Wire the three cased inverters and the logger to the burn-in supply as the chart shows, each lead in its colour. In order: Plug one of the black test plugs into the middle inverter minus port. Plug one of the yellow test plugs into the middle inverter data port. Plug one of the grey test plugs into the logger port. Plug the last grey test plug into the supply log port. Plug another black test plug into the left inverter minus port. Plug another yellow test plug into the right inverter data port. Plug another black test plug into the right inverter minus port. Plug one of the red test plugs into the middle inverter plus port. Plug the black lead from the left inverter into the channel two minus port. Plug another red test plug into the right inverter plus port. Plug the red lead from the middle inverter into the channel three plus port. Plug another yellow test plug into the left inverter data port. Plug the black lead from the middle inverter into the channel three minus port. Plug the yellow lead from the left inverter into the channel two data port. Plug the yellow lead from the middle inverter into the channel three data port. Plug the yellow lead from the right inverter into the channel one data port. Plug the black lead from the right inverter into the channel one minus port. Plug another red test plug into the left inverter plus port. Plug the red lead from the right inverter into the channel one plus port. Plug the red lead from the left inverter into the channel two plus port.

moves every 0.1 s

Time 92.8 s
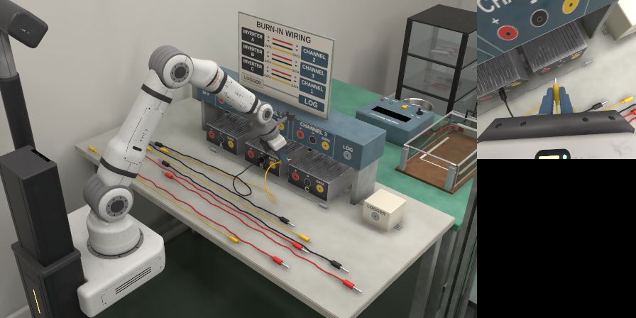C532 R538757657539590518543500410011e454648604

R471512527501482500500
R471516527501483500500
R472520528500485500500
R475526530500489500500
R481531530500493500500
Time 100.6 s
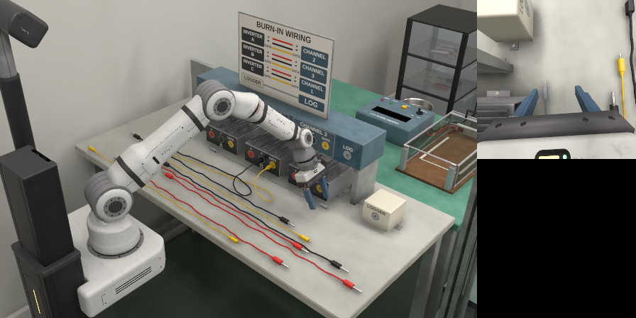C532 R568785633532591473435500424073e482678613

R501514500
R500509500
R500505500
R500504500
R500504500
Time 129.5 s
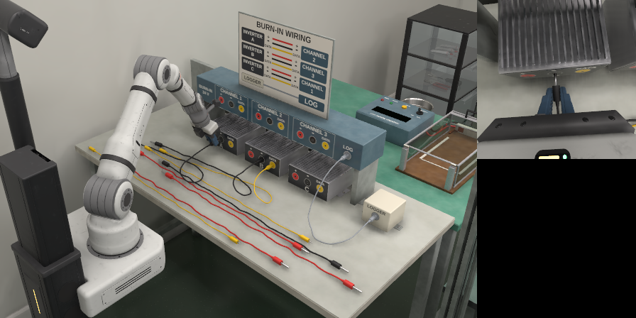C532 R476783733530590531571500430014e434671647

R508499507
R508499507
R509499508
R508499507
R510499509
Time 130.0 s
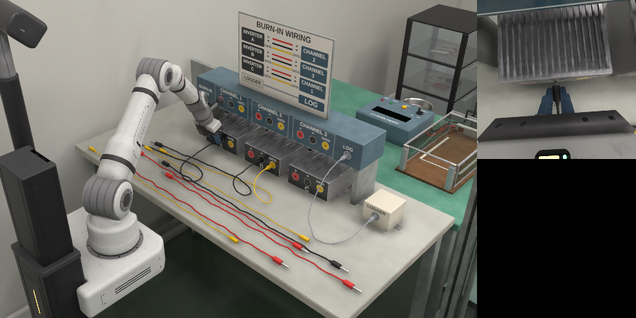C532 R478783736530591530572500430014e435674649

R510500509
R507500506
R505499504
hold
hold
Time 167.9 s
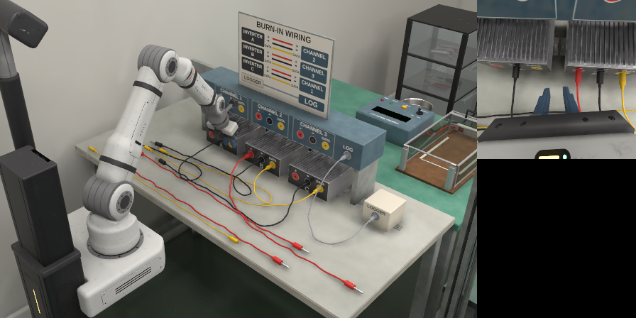C532 R490771710525590536583500444025e441656630

R463501516500482500500
R464500516500482501500
R463500516500482501500
R463501516500482500500
R463501516500482500500
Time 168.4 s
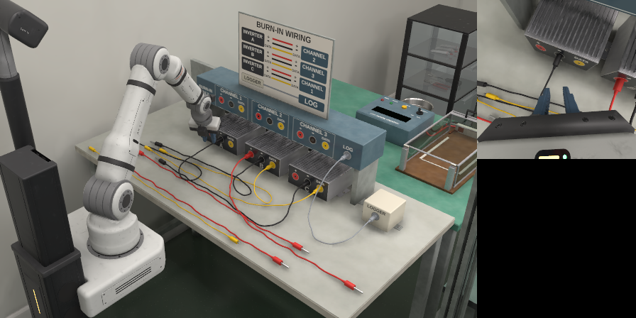C532 R469772719511590542597500475025e435656632

R464501516500482500500
R464501516500482500500
R463501515500481501500
R463501515500481501500
R463500515500482500500
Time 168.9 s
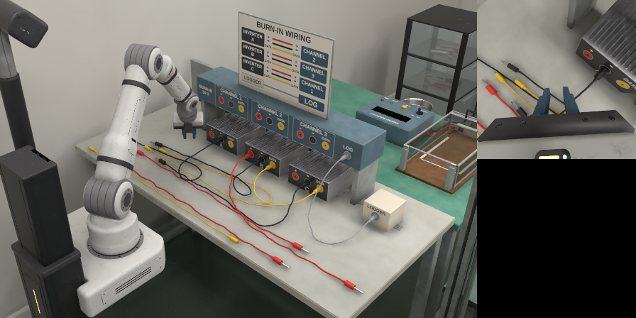C532 R449772728496590543600500510025e430658637

R463500515500482500500
R464501514500482500500
R464501514500482500500
R463501515500482501500
R463501514500482501500
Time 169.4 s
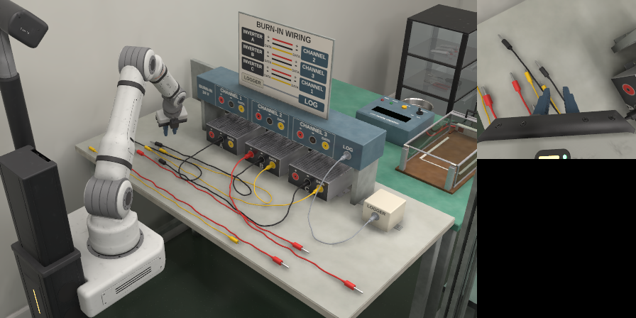C532 R429773736482591538591500542025e424662643

R464501514500482500500
R464500514500482500500
R464501514500483500500
R464502514500483500500
R464502513500482501500
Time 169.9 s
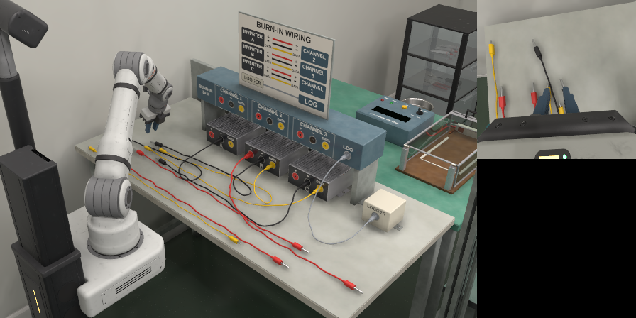C532 R412774743472591531574500567025e417669650

R463503514500482501500
R461504515501483500500
R461506515501486500500
R463509515500491500500
R471511512500495500500
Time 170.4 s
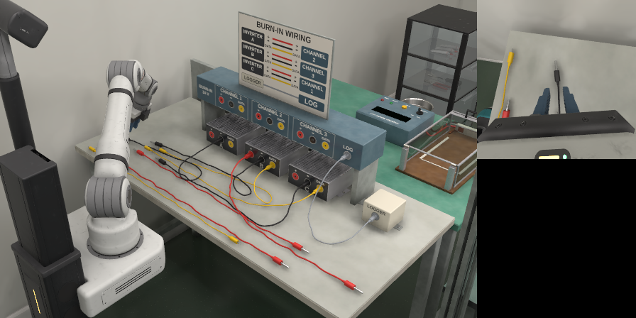C532 R391776751464591521550500586025e409680658

R482512508
R491509504
hold
hold
hold
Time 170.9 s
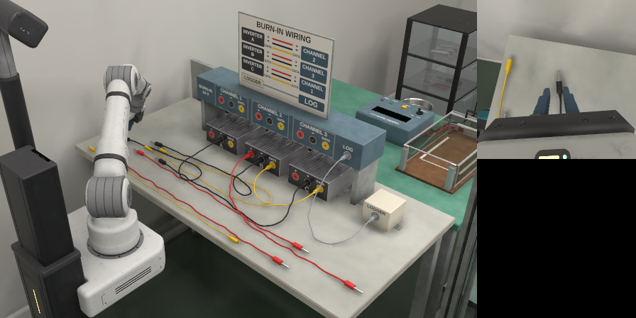C532 R384781754463591520548500588025e406684660

hold
hold
R498506502
R497512505
R497517505500501500500
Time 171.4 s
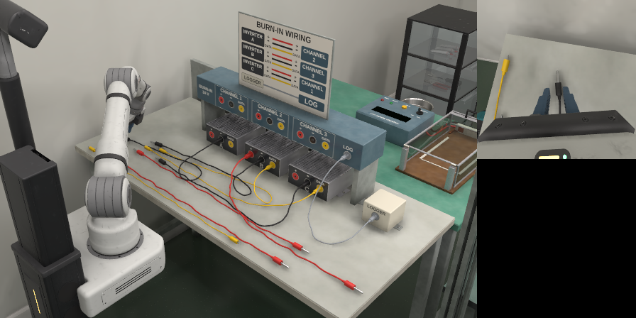C532 R383784755463591520548500588025e406686661

R498518504
R498516502
R499512502
R500508500
R500505500
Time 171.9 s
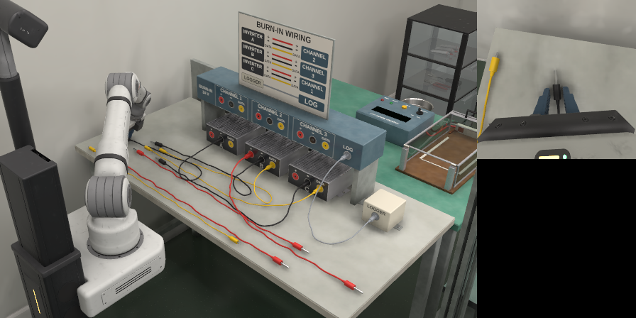C532 R383791756463591521549500587025e406691664

R500503500500501500500
R500503500
hold
hold
R500502499500500500475
hold
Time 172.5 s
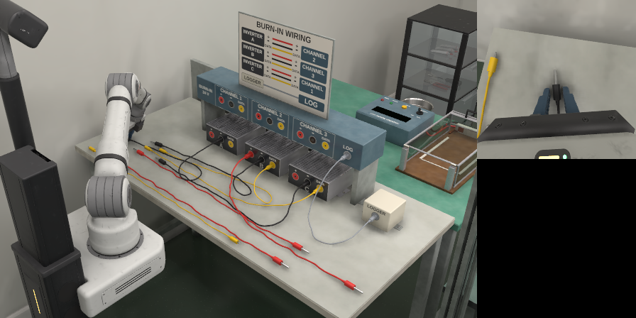C532 R382792756463591521550500587022e405692664

hold
hold
hold
hold
R505494498
R511484495
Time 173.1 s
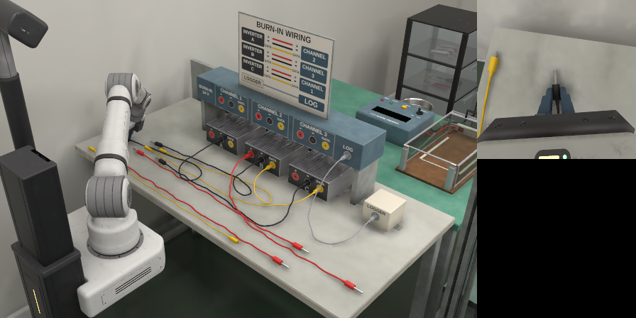C532 R383791756464591521550500587014e406691663

R519473490500503500500
R525468485499506500500
R531467483499511500500
R534470482500515500500
R536474482500517500500
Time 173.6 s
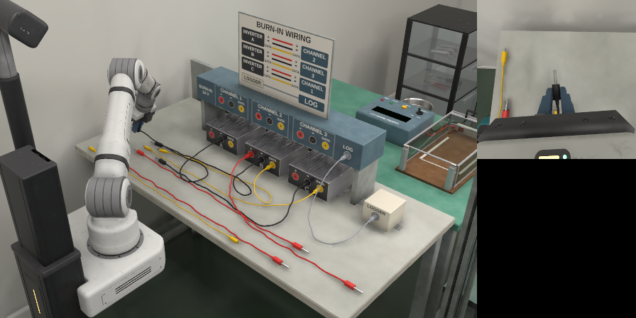C532 R397775748467590527563500578014e412673654

R536478481500518500500
R537481481500519500500
R539483480499519500500
R539486479499519500500
R540488479500519500500
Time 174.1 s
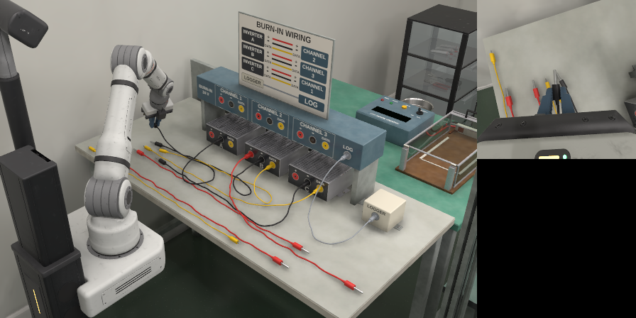C532 R418765737478590537586500551014e419659641

R540489479500519499500
R540490479500519499500
R540491478500518500500
R541491478499518500500
R541490478499519500500
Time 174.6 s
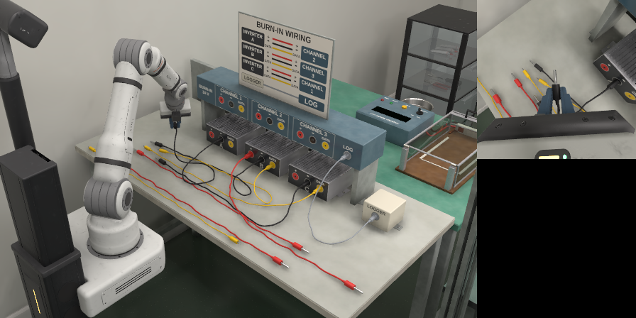C532 R440760726492590542598500518014e424651630

R541490478500519500500
R541490477500519499500
R540491477500519499500
R540491478500519500500
R541491477500519500500
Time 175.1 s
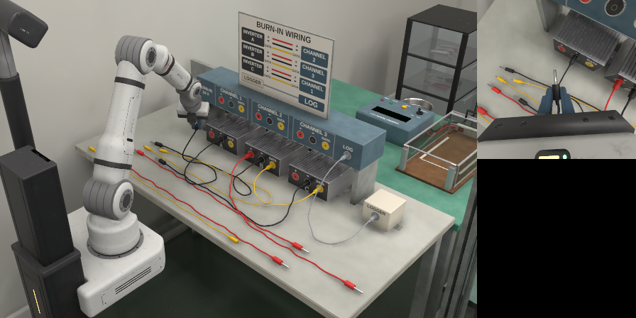C532 R462755713507590543598500482014e429646620

R541490477499519500500
R540490477499519499500
R541490477500519499500
R541491476500519500500
R541491476500518500500
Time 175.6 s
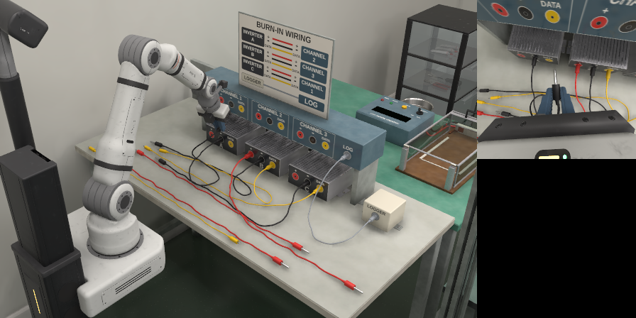C532 R485749700522590537586501448014e433643613

R542490477500517499500
R545490478500515499500
R547492481499511500500
R544497496
R536502512
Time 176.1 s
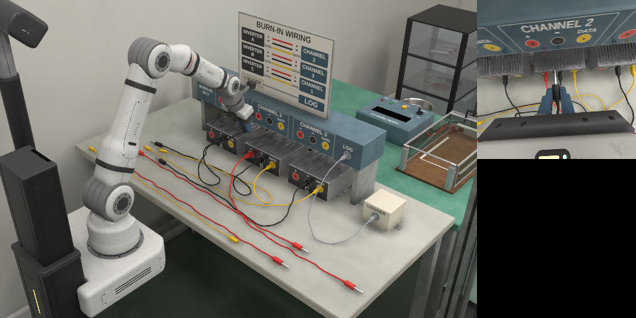C532 R507745691530590531572500430014e441645612

R525503517
R516501514
R507499508
R502500503
hold
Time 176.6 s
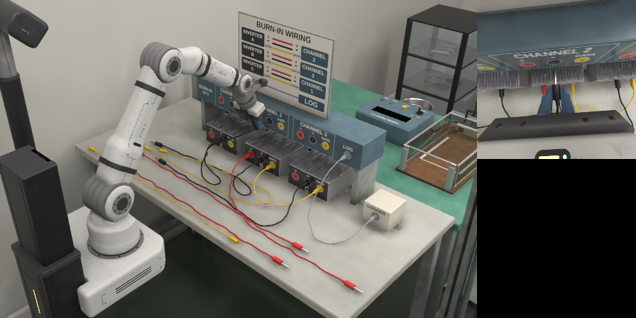C532 R517746697530590531572500430014e446650617

hold
hold
hold
hold
R503499502
R507498505
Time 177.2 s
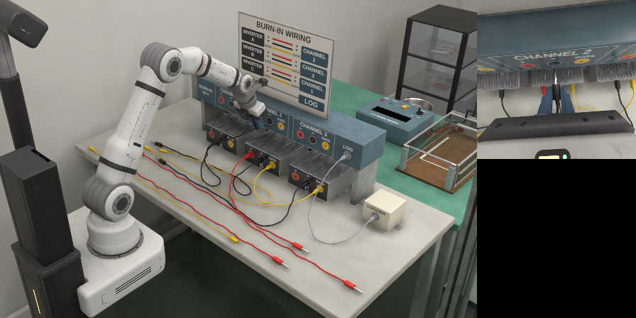C532 R518746698530590531572500430014e446650617

R507499505
R506500505
R505500505
R506500506
R507499507501501499500
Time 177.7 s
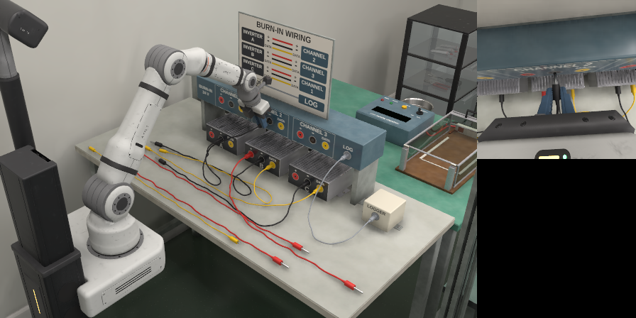C532 R521746701530590531572500430014e449653619

R508499507501501499500
R508499507
R509499508
R508499508
R510499509
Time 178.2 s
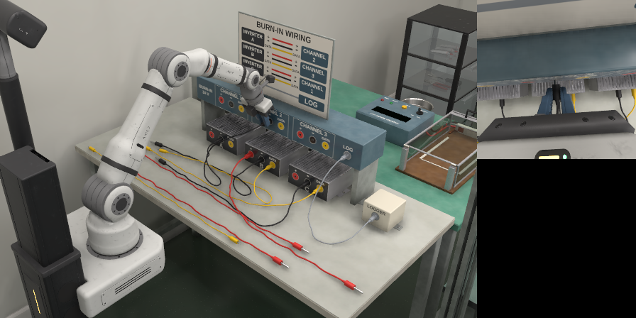C532 R524746704530590530571500430014e451656622

R510500509
R507499506
hold
hold
R502499501
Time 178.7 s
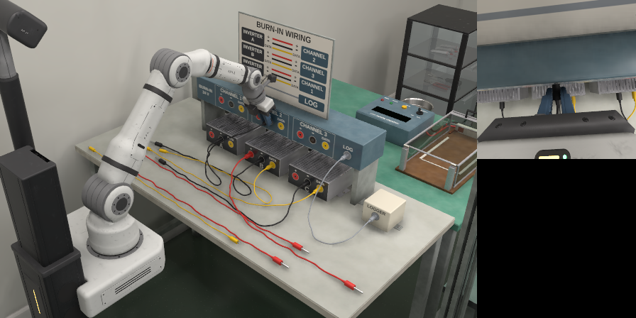C532 R525746705530591530571500430014e452657623

R500499498
R499499498
R499499498
hold
hold
R500499499
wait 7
R500500500500500500511
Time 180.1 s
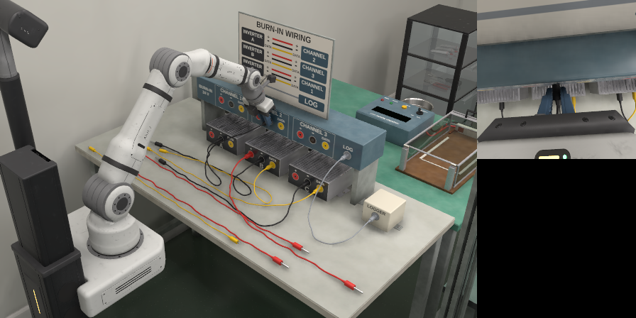C532 R525746705531590531571500430014e451656622

hold
hold
hold
R499497498
R496490494
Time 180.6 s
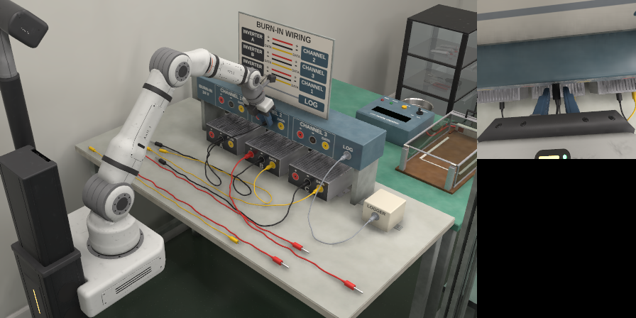C532 R525745705531590531571500430025e451656622

R494483488
R493479477500502500500
R493482466500506500500
R497493457500510500500
R500504452500514501500
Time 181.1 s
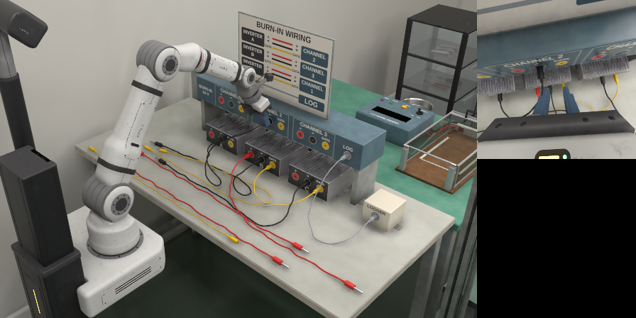C532 R522738688534590528563500423025e445647612

R503511451499517501500
R504513452499518500500
R504514453499518500500
R503515452499518500500
R503514452500518500500
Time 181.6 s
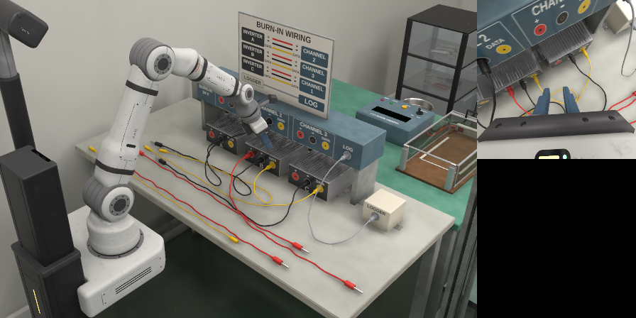C532 R524746661541590515534500406025e442642602

R503514452500518501500
R504514452499519501500
R503515452499519500500
R502515452499518500500
R502514452500518500500
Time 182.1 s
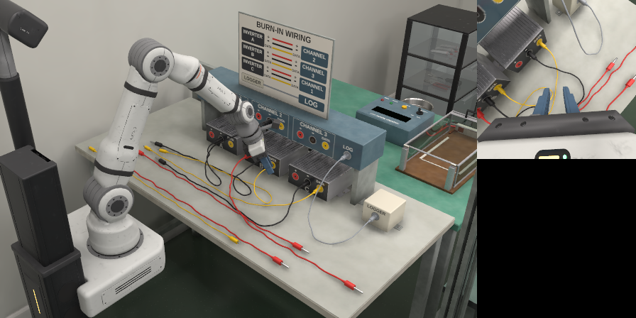C532 R525754635543590500500500400025e442640596

R503514452500518500500
R503514452499519500500
R502514452499519500500
R502514452499518500500
R502514452500518500500
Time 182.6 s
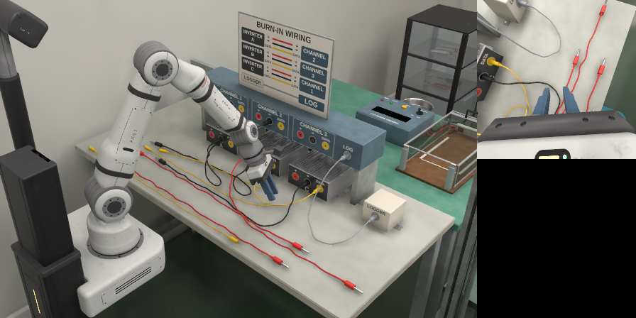C532 R527762609540590486466500406025e446640591

R502515453500518501500
R502515453499518501500
R501516453499518500500
R501517453500517500500
R501518454500515500500
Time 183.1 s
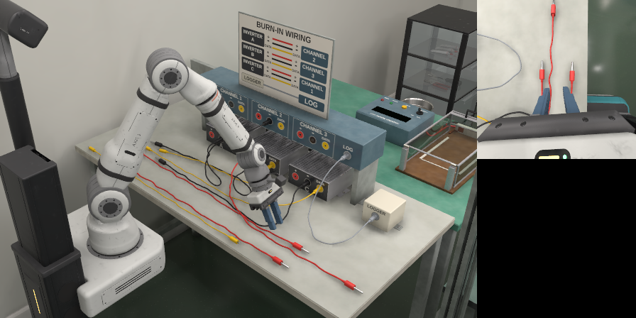C532 R528771583533591474437500422025e454643585

R502520458499510500500
R502520466499506500500
R501517478
R500513488
R500507495
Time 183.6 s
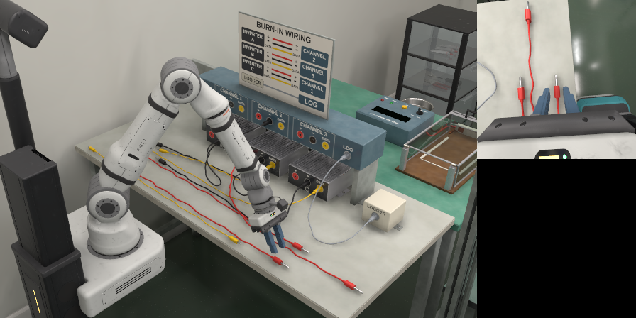C532 R528780569530591471431500428025e463647580

hold
hold
hold
hold
R500506501500501500500
R499512502
